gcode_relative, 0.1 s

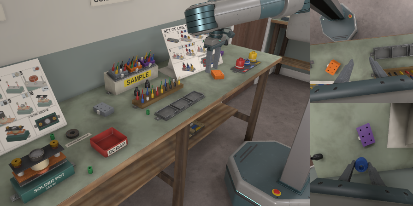R 752 -224 70, 0 0 -100, 27 96 0, 49. L 369 318 129, 0 0 -100, -4 100 0, 62. Base. Camera -267 1393 651, 60 -62 -52, -72 -70 0

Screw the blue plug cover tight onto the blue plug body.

T1 G91 G1 X-22.9 Y5.9 Z0.9 A0.1 B0.0 C6.3 S43.7
